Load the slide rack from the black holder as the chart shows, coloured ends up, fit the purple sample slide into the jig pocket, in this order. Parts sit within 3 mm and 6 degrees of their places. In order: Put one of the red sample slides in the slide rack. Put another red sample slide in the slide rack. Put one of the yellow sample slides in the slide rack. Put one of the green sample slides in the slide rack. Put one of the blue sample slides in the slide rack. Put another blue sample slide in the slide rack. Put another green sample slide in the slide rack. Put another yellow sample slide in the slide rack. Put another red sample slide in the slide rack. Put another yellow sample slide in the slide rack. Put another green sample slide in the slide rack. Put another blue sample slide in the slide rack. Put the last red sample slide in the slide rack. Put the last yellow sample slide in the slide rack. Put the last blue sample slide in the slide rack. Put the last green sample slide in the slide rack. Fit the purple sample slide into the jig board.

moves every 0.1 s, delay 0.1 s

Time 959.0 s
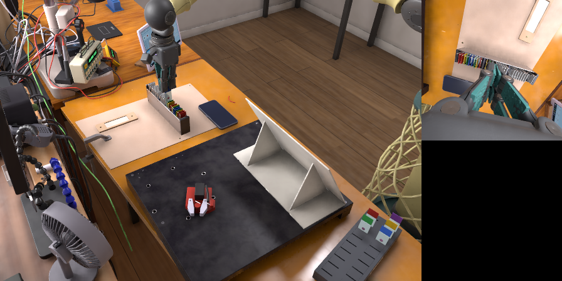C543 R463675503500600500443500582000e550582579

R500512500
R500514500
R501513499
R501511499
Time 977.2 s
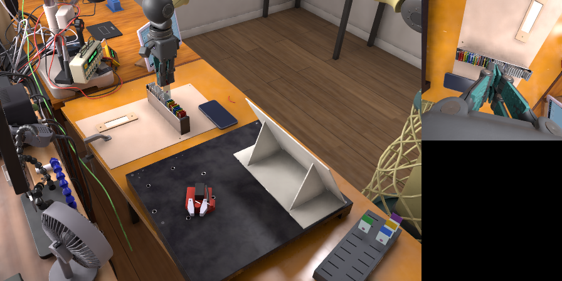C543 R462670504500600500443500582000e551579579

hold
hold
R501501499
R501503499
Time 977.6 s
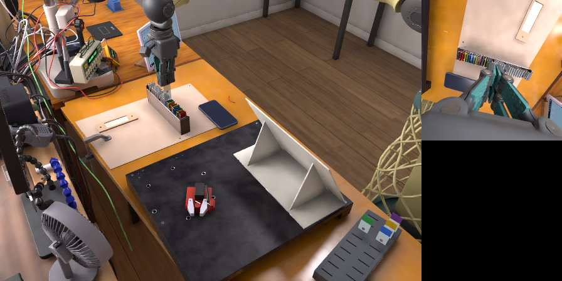C543 R462670504500600500443500582000e551579579

R501504500
R500505500
R500506500
R500507500
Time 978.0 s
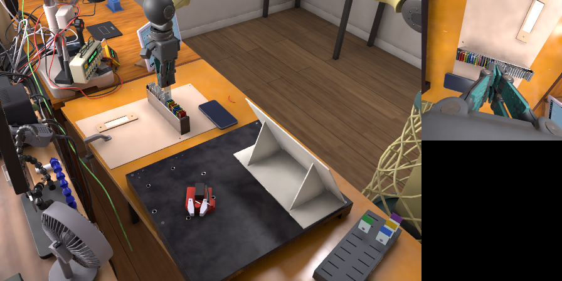C543 R462671504500600500443500582000e550579578

R500506500
R500504500
R501502500
hold
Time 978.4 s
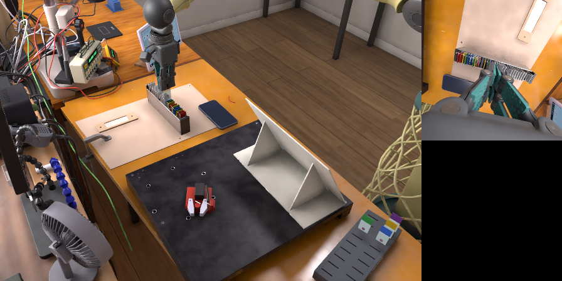C543 R462674504500600500443500582000e550580578

hold
hold
hold
hold
R500500500
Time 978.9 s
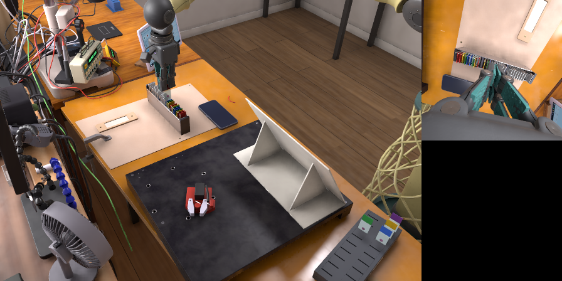C543 R462674504500600500443500582000e550580578

hold
hold
hold
R501502499
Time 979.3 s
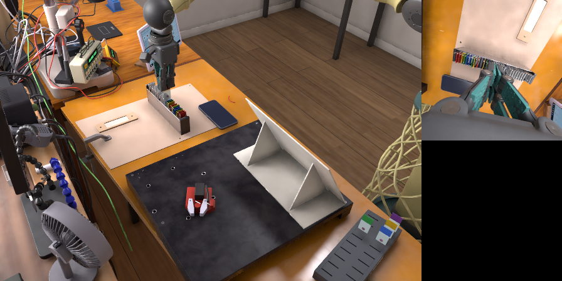C543 R462674504500600500443500582000e550580578

R501506499
R501509499
R501511499e498507500
R501512500
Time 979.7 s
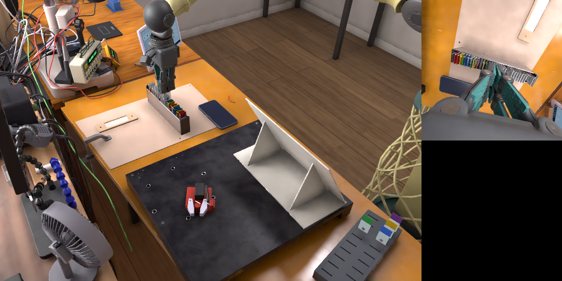C543 R462677504500600500443500582000e549580577

R501512500
R501511499
R501509499
R500506499
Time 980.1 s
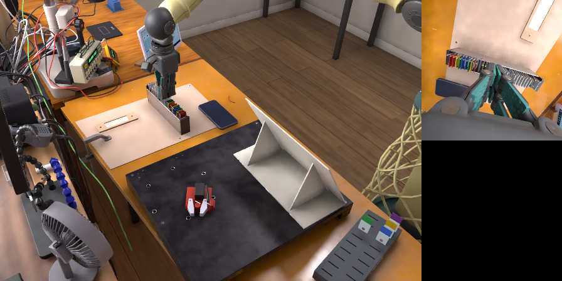C543 R462683504500600500443500582000e548581576

R501504499
R501502499
hold
hold
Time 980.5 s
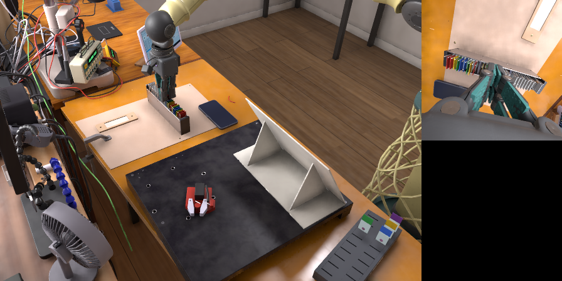C543 R462684504500600500443500582000e548581576

R501499500500500500514
R501500500500500500506
hold
hold
hold
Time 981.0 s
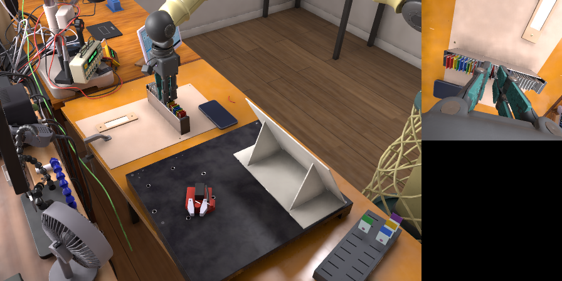C543 R462685504500600500443500582012e548581576

hold
R501495499
R501489500
R501481500e504502506
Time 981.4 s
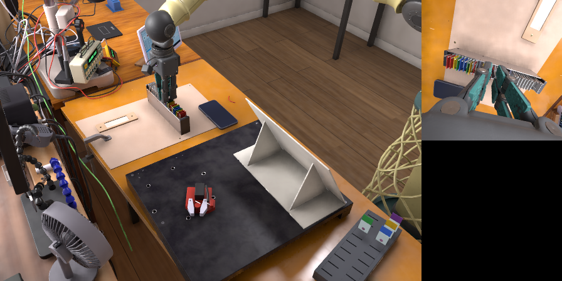C543 R462684504500600500443500582012e548581576

R502475498
R504472492500501500500
R507473486500502500500
R512476475501503500500e498487492
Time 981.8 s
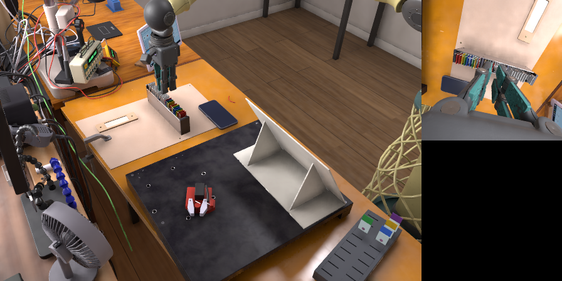C543 R462674503500600499443500582012e550580578

R517479464501504500500
R521484457500504500500
R523488453500505500500e491481480
R524490451500507500500
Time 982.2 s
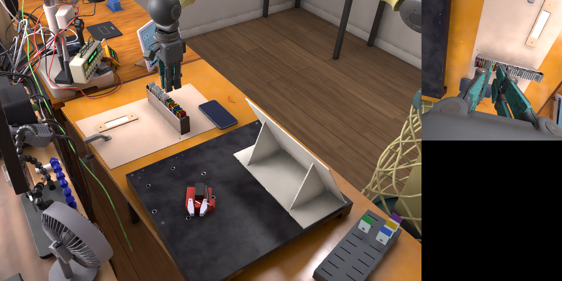C543 R468665489500600500448500585012e548570572

R523492450500507500500e489482473
R522494451499508500500
R521495453499508499500e490486472
R519496455499509499500
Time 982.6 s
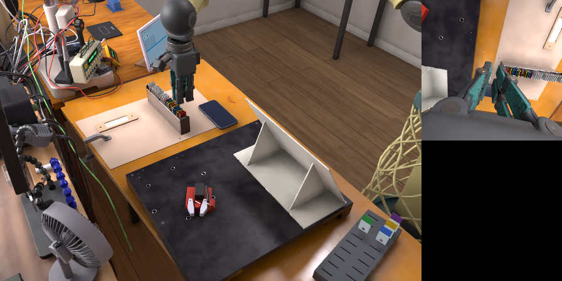C543 R478661468499600501457499590012e544560559

R518498457499509499500e491486469
R518499458499510500500
R520499456499510500500e492484465
R522496453499510500500
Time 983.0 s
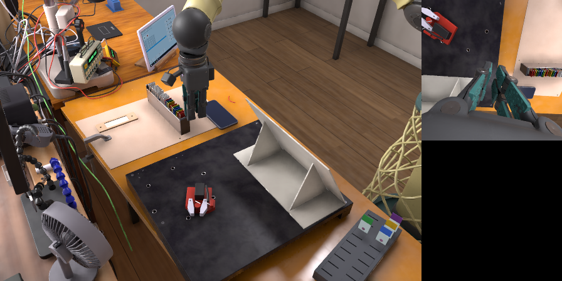C543 R487660448500600501470499595012e540552543

R524495452499511500500e495485463
R525496454499511500500
R524498455499511500500
R524500455499511500500e498487457
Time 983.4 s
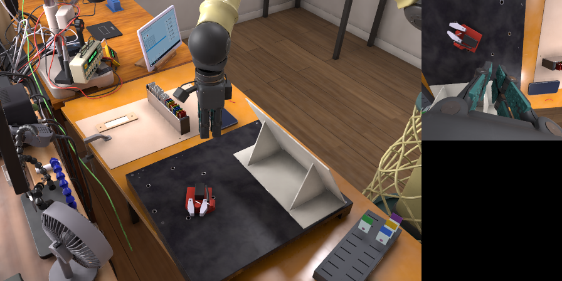C543 R497658427499600500486499599012e537544526

R525499452499511500500
R525499452499511500500e501490455
R525499453500511500500
R525500453499512500500e503492454
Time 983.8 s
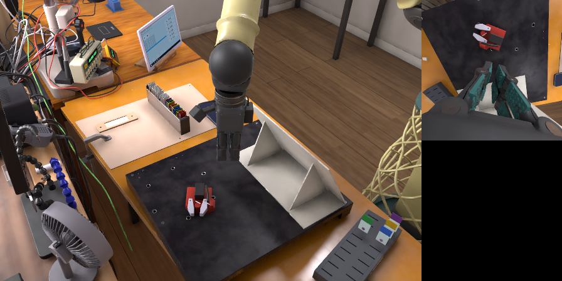C543 R508658407499600500503500600012e537538506

R525501453499512500500
R525502454499511499500e506495454
R524501454499511500500e508497455
R525501454499511500500
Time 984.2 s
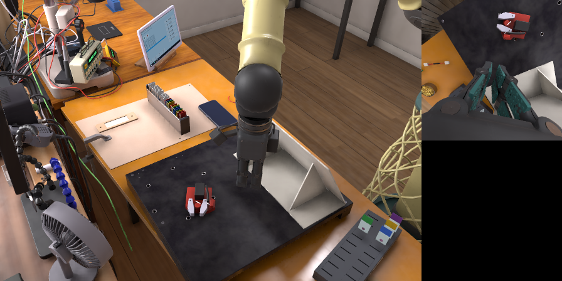C543 R518659387500600500520500598012e539535485

R526501456500511500500e512497456
R530502457500511500500
R533502459499511500500e515496459
R538502465499510500500
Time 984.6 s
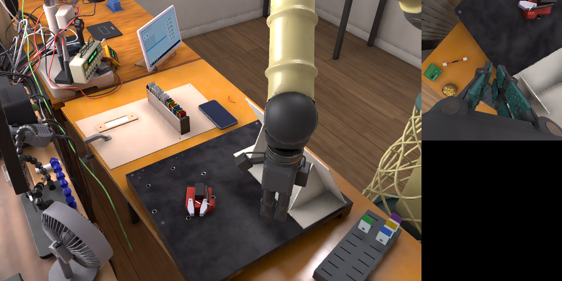C543 R530660367500600501537499593012e545533464

R542504474499509500500e519492468
R547505487499509500500
R549504499500509500500e523484483
R549504510500509500500
